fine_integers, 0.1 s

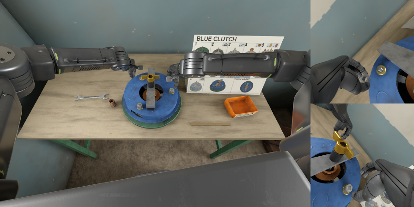R 511 -156 990, 0 0 -100, 99 12 0, 47, tips 13 10 105, 20 69 105, 5 69 105, -8 33 55, -18 33 50. L 622 26 952, 0 0 -100, -98 21 0, 15, tips 13 -24 104, 21 -52 106, 5 -51 105, -8 -35 48, -18 -34 43. Base. Camera 123 -12 1457, 52 -8 -85, -16 -99 0
51116,-15635,99049,20780,23558,97,4667,1276,981,10490,1997,6923,10539,524,6892,10533,-808,3340,5513,-1820,3261,4964,62237,2580,95224,-19695,24452,28,1519,1260,-2358,10450,2094,-5203,10592,496,-5072,10461,-830,-3492,4782,-1806,-3386,4331,0,0,0

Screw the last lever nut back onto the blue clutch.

51118,-15663,99029,20776,23556,95,4689,1282,975,10490,2014,6958,10539,520,6898,10529,-812,3367,5505,-1793,3262,4962,62399,-1179,96540,-19692,24460,-13,34,1452,-3740,10075,1896,-4202,10292,494,-4667,10350,-842,-3490,4829,-1765,-3366,4343,-12,17,1
